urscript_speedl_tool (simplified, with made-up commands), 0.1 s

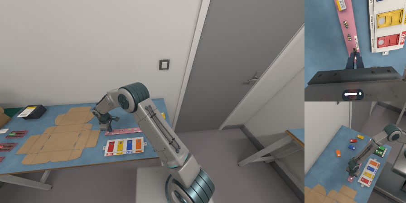R -320 685 419, -1 100 0, 0 0 -100, 6. Base. Camera 734, 0 68 73, 100 0 0

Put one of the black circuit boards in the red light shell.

speedl(in_tool([0.019, 0.227, -0.026, 0.01, -0.02, -0.22]), a=5)
rq_move(239)
set_base([0.000, 0.000, 0.00])
